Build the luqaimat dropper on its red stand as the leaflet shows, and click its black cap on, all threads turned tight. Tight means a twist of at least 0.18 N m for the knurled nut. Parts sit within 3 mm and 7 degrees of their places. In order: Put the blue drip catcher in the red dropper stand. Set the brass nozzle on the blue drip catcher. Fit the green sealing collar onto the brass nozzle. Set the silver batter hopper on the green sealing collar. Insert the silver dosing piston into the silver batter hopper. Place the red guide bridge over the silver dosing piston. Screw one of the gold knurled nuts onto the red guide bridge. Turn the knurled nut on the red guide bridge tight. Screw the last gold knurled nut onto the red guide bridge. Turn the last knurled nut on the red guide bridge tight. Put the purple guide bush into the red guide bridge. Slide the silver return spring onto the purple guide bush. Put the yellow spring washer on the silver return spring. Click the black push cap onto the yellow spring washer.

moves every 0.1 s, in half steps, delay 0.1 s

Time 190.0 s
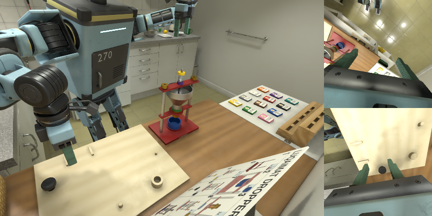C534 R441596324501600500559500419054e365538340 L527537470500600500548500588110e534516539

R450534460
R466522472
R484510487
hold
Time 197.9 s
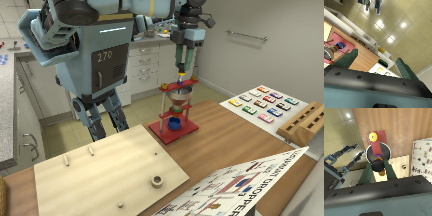C534 R523548391502600501559500419034e449504366 L527537470500600500548500588110e534516539

hold
hold
R500518498
R500512498
R500506498
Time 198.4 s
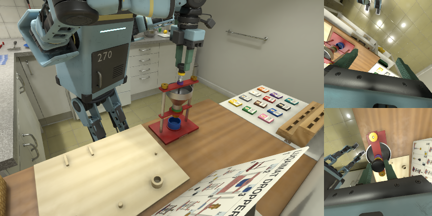C534 R523548391502600501559500419034e449504366 L527537470500600500548500588110e534516539

R500502500500500502520
R500500500
hold
hold
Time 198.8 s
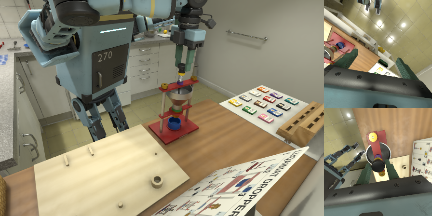C534 R523548390501600501559500419041e449504366 L528537470500600500548500588110e534516539

R500496500
R500478500
R498456500
R489448504
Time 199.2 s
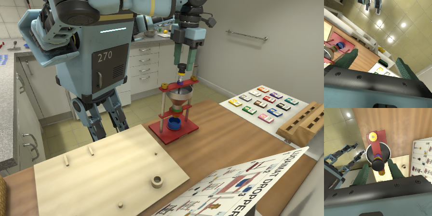C534 R523546390501600501559500419054e449503367 L527537470500600500548500588110e534516539

R478454511500500500511
R459468518
R439480525500500500512
R424486533
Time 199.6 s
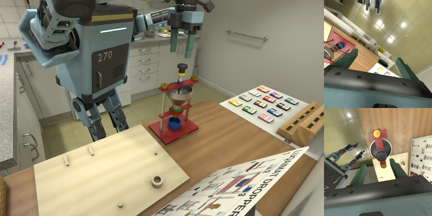C534 R518536393501600501559500419065e446498367 L528537470500600500548500588110e534516539

R417486538500500500509e447476474
R419488536e450476480
R426490533502500502505e454482483 Le500498502
R441490527
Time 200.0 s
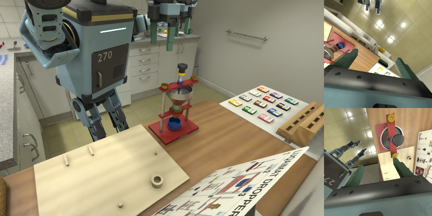C534 R500534400501600500559499419084e434494361 L527537470500600500548500588110e534516539

R458496520
R478494511500500500500
hold
hold
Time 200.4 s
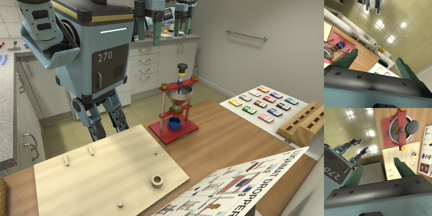C534 R491532404501600500559500419089e429492359 L527537470500600500548500588110e534516540

hold
hold
hold
hold
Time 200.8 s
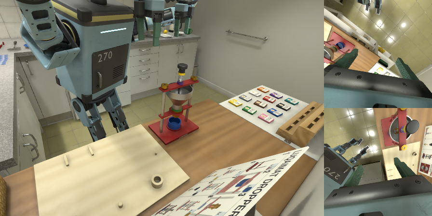C534 R491532404501600500559500419089e429492359 L528537470500600500548500588110e534516540

hold
hold
hold
hold
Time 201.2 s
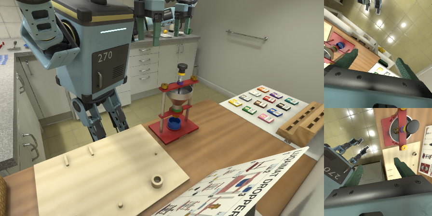C534 R491532404501600500559500419089e429492359 L527537470500600500548500588110e534516540

hold
hold
hold
hold
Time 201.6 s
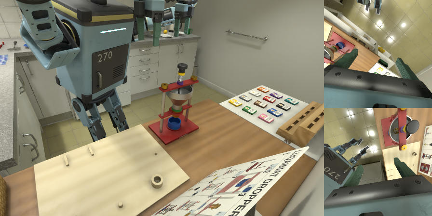C534 R491532404501600500559500419089e429492359 L528537470500600500548500588110e534516540

done
